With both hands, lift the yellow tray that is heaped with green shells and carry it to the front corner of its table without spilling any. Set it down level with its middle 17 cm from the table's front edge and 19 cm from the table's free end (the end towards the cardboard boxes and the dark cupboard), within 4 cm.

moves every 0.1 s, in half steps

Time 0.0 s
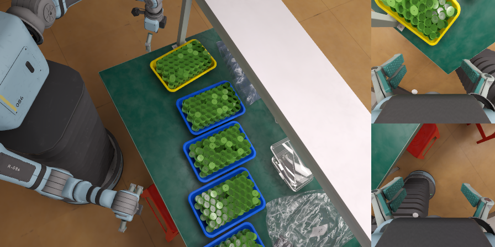C568 R480765271500600500472500404120e425726287 L495743440500600500472500404120e440697463

L500500500500500500460
L500504502498496500460
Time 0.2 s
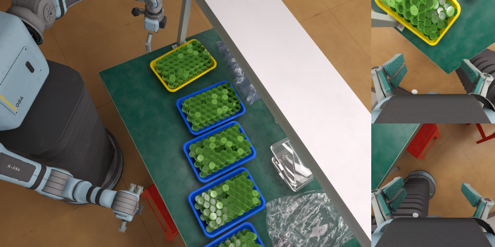C568 R480765271500600500472500404120e425726287 L495743440500600500472500404118e440697463

L503512508498492500460
L507524515494484499460
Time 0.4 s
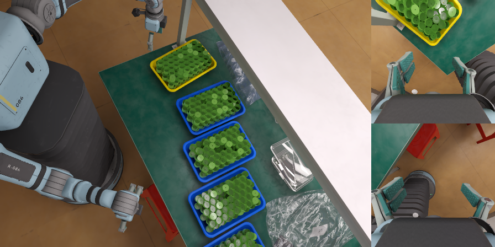C568 R480765271500600500472500404120e425726287 L495745441500600499476498403077e440697463

L508536523489476498460
L509544529487470498460
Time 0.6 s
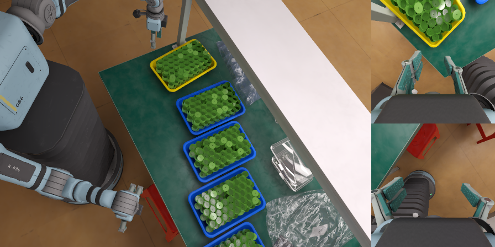C568 R480765271500600500472500404120e425726287 L496750444500600494485494401043e439697464

L511546531487468498468
L511548531489468496500
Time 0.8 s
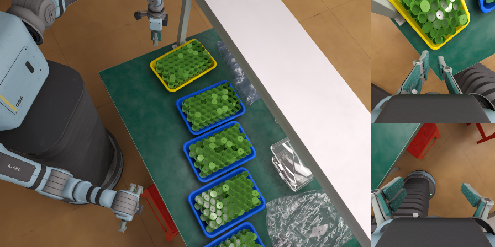C568 R480765271500600500472500404120e425726287 L497755447501599489497489401020e438697464

L511548529489468496500
L509548531489468496500
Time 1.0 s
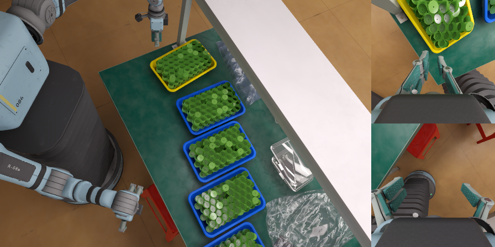C568 R480765271500600500472500404120e425726287 L498760450504599485509484402020e437698464

L509548531489466496500
L511546531489468496500
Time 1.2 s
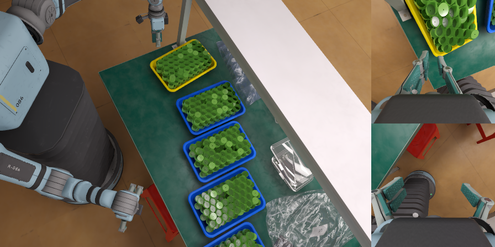C568 R480765271500600500472500404120e425726287 L499765454507598481520480404020e436700463

L513548528489468496500
L515548526489466496500
